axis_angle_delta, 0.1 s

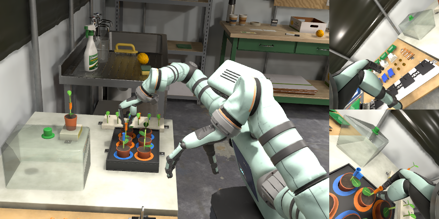R 528 -256 114, 4 4 -100, 98 -17 3, 0, tips 13 32 105, 14 45 106, 5 37 57. L 410 303 278, 0 0 -100, -100 0 0, 81, tips 13 10 103, 18 -89 104, 3 -90 105. Base. Camera 584 955 704, -14 -91 -40, -99 13 7

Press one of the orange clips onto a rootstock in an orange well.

right position: 0.0 0.0 -0.1; thumb: 0.1 0.4 -0.1; index: 0.1 -0.4 -0.1; middle: 0.0 0.0 0.0
left position: 0.0 0.0 0.0
base: 0.0 0.0 0.0
